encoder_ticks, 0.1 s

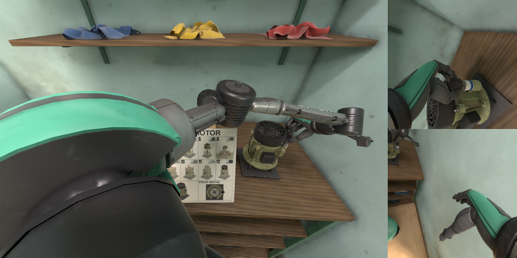R joints 114 105 -59 127 -72 100 -161, 259 -376 481, 0 0 -100, 99 14 0, 96, tips 15 -12 123, 21 106 124, 4 106 125, -13 107 122, -28 104 102. L joints 86 18 -97 58 46 -94 70, 616 219 184, -22 38 -90, -81 -58 -5, 28, tips 14 -24 124, 25 -68 126, 5 -66 125, -11 -43 55, -22 -42 50. Torso joints 415. Base. Head 57 39. Camera 50 71 586, 42 65 -63, 84 -55 -1
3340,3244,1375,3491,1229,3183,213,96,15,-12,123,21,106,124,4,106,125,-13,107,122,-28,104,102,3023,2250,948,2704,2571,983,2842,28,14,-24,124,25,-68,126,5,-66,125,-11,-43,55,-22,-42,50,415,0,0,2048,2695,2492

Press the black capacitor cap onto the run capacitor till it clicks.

3340,3245,1375,3491,1229,3183,212,96,15,-12,123,21,106,124,4,106,125,-13,107,122,-28,104,102,3024,2251,948,2705,2571,982,2842,13,17,-46,118,23,-54,122,5,-58,121,-11,-43,56,-22,-42,51,415,0,0,2048,2694,2492
